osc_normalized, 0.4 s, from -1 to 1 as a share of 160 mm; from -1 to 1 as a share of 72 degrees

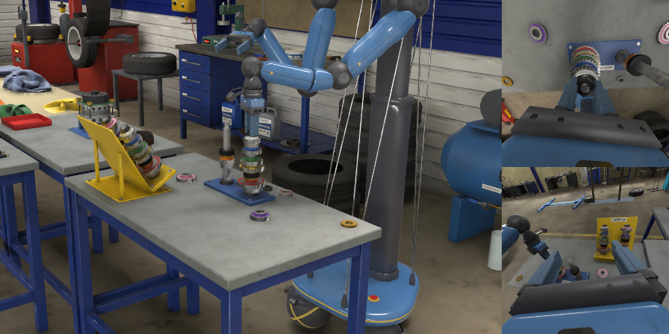R 459 -356 494, 91 28 -31, 30 -95 0, 94. L 604 -35 251, 0 0 -100, -26 -97 0, 31. Base. Camera 2038 1685 815, -61 -73 -30, -77 64 1

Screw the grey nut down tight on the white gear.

[0.000, 0.000, 0.000, 0.000, 0.000, 0.000, -1.00, 0.000, -0.002, 0.000, 0.000, 0.000, -0.002, 0.01, 0.000, 0.000, 0.000]
